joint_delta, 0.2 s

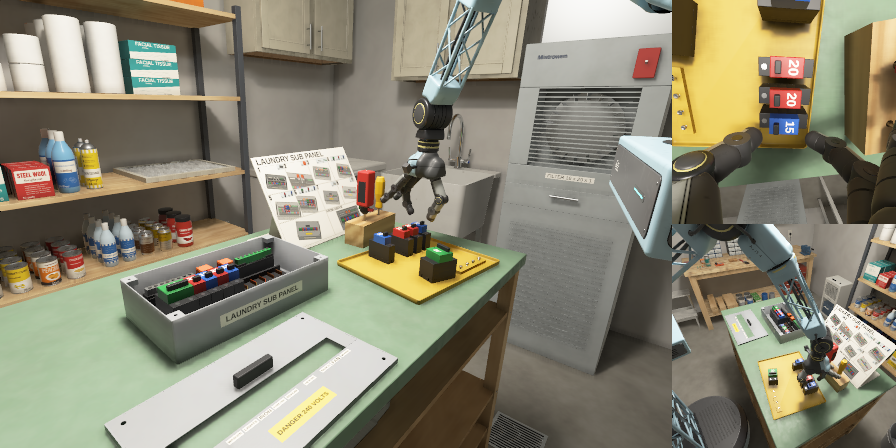R joints 42 50 2 101 -1 28 -20, 578 -443 119, 3 -1 -100, 94 -34 4, 50, tips 0 -38 176, 30 122 159, 0 36 178, -30 123 158. Torso joints 706. Camera 252 626 424, 47 -82 -31, -86 -50 1

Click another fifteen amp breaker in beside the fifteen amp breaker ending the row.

R499517499496500488500499t500500500i500503497m500500500r500501499
